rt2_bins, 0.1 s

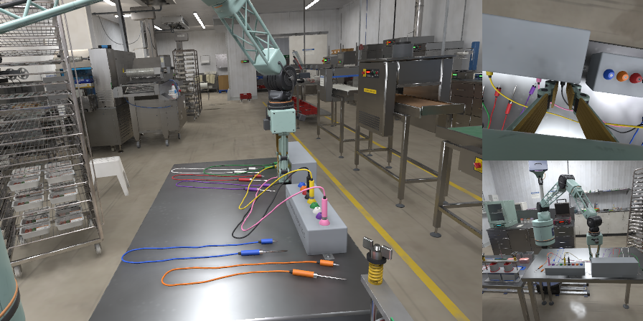R 635 -741 81, 0 0 -100, -100 -1 0, 22. Base. Camera -520 -578 473, 96 -1 -27, -3 -100 -6

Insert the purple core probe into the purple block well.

0 130 134 131 126 116 123 222 128 128 128
